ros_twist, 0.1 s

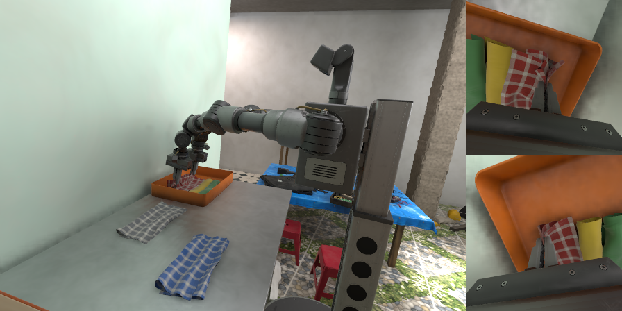R 719 -114 57, 13 2 -99, -98 -14 -13, 4. L 695 64 58, 13 2 -99, 98 13 13, 4. Base. Camera -1 984 452, 40 -89 -21, -90 -42 8

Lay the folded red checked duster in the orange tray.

right_twist: {linear: {x: 0.018, y: 0.003, z: -0.027}, angular: {x: -0.02, y: -0.10, z: 0.00}}
right_gripper: {position: 0.002}
left_twist: {linear: {x: 0.021, y: 0.007, z: -0.032}, angular: {x: -0.01, y: -0.10, z: 0.00}}
left_gripper: {position: 0.001}
cmd_vel: {linear: {x: 0.000, y: 0.000}, angular: {z: 0.00}}
